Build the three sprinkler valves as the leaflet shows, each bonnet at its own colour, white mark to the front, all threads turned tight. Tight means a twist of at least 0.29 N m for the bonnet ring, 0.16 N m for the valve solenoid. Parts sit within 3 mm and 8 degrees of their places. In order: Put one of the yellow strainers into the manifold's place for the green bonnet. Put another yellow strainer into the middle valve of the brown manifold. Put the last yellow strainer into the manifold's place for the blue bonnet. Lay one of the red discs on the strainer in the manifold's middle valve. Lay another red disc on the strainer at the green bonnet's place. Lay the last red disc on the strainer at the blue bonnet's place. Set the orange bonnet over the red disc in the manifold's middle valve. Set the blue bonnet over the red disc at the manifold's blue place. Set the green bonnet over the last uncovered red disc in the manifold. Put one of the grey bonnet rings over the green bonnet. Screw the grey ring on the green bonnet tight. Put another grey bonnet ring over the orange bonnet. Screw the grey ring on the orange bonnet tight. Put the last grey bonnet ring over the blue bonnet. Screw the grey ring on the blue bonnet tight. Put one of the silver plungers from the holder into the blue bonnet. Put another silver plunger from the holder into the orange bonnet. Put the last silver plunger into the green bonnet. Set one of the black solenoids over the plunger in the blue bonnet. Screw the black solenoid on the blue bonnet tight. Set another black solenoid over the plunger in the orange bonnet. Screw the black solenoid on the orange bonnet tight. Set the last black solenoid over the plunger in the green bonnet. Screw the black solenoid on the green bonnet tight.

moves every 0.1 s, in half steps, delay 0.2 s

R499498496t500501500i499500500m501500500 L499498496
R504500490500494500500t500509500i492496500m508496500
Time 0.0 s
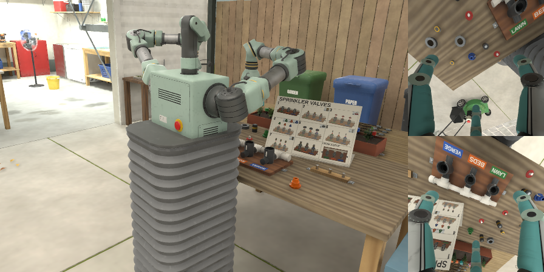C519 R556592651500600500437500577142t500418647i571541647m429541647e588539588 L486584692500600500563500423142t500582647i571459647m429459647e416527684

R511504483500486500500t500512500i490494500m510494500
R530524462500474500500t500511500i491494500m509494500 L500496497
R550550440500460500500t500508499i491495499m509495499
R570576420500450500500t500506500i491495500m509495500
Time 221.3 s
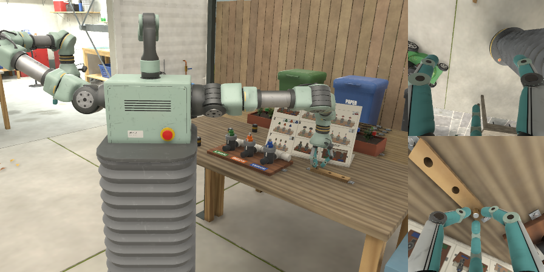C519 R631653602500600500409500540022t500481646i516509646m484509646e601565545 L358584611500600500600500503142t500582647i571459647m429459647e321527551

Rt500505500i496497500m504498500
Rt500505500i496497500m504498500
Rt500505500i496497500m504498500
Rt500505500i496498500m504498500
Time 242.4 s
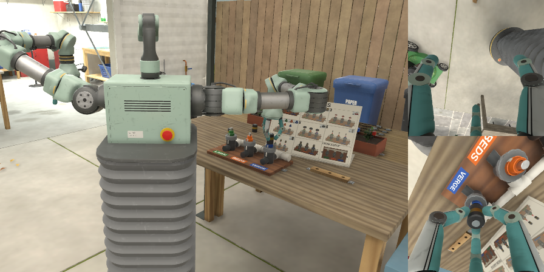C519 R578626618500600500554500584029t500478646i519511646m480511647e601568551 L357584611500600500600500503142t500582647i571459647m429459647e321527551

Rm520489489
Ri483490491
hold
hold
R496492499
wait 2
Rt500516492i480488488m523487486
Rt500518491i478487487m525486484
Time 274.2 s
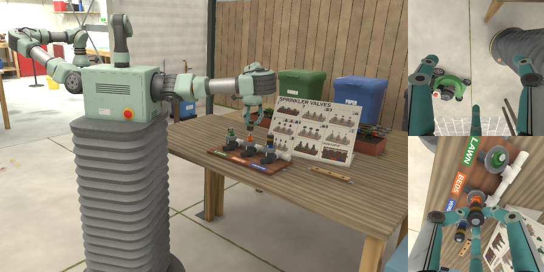C519 R558617638500600500573500569025t500479645i518510645m482510645e557556568 L340584700500600500597500477142t500582647i571459647m429459647e290527651

R499500499
hold
hold
R499498499
R497502497
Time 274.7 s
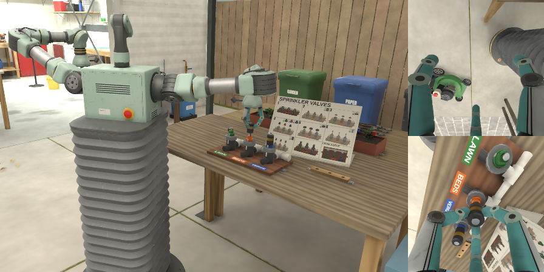C519 R558619638500600500572500570025t500479645i518510645m482510645e557557568 L340584700500600500597500477142t500582647i571459647m429459647e290527651

R497506497
R497510497
R499510499
R499510499
R499510499
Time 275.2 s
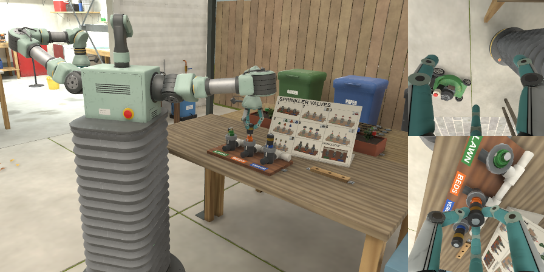C519 R558621638500600499572500570025t500479645i518510645m482510645e557557568 L340584700500600500597500477142t500582647i571459647m429459647e290527651

R499512499
R499512499m526484482
R499512499
R499512499
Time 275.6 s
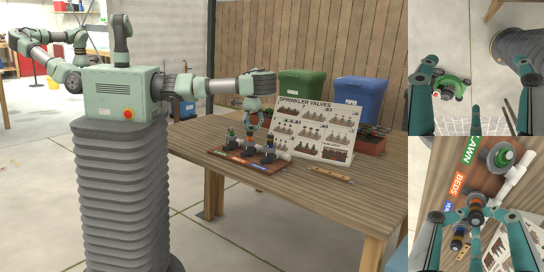C519 R558623638500600499572500570025t500479645i518510645m482510645e557557568 L340584700500600500597500477142t500582647i571459647m429459647e290527651

R499512499
R497510497
hold
hold
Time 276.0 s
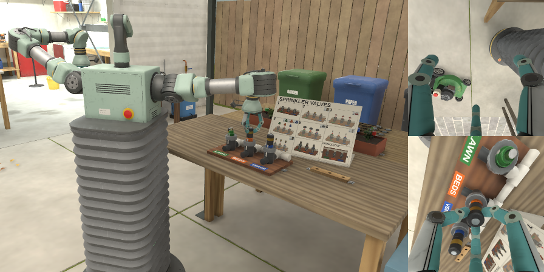C519 R558625638500600500572500570025t500479645i518510645m482510645e557557568 L340584700500600500597500477142t500582647i571459647m429459647e290527651

hold
R499504499500548500500
R499504499500596500500
R499504499500636500500e503516503
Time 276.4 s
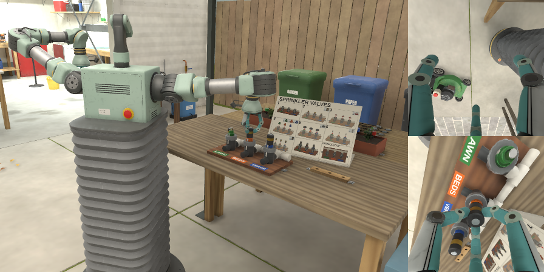C519 R558625638500600500575500566025t500479645i518510645m482510645e557557568 L340584700500600500597500477142t500582647i571459647m429459647e290527651

R499504499500650500500
R499504499500652500500
R499504499500654500500
R497504500500652500500
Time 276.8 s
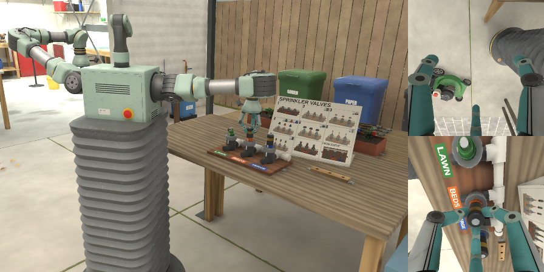C519 R558625638500600500600500492025t500479645i518510645m482510645e557559568 L340584700500600500597500477142t500582647i571459647m429459647e290527652

R497504500500652500500
R497504500500652500500
R497504500500654500500e503516503
R500504500500654500500
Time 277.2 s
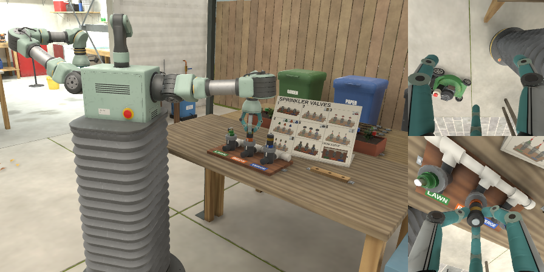C519 R558625638500600500558500419025t500479645i518510645m482510645e557559568 L340584700500600500597500477142t500582647i571459647m429459647e290527652

R500504500500652500500
R500504500500652500500
R500504500500652500500
R500504500500654500500
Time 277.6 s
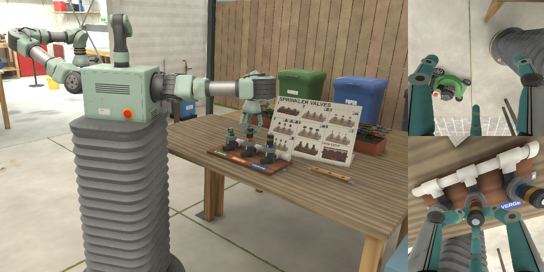C519 R558625638500600500475500403025t500479645i518510645m483510645e558561568 L340584700500600500597500477142t500582647i571459647m429459647e290527652

R500504500500654500500
R500504500500654500500
R500504500500652500500e503514503
R500504500500652500500
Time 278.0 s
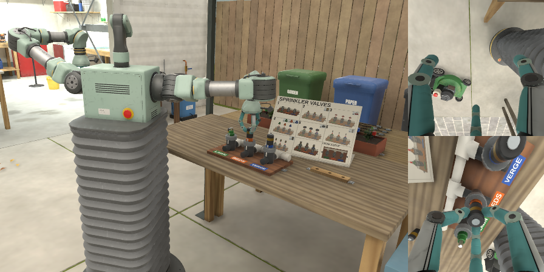C519 R558625638500600500410500457025t500479645i518510645m483510645e558562568 L340584700500600500597500477142t500582647i571459647m429459647e290527652

R500504500500652500500
R501504499500654500500
R500504497500644500500t500515493i480489489m519487488
R500504497499600501500t500505498i493496497m507495497
